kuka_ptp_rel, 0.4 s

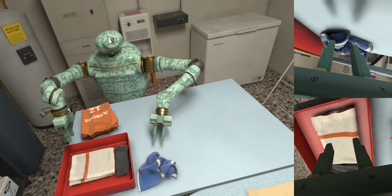R joints 121 14 -83 56 -128 113 80, 703 -106 975, 23 6 -97, -94 -25 -23, 36. L joints 128 69 -120 119 58 -48 -99, 630 298 861, 76 -16 -63, 14 99 -8, 30. Torso joints 154. Base. Camera 1240 381 1584, -79 -14 -60, -8 99 -12

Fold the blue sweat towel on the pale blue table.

L: PTP_REL {A1 -3.96, A2 -0.06, A3 -1.02, A4 -5.87, A5 -7.50, A6 13.22, A7 -11.27}
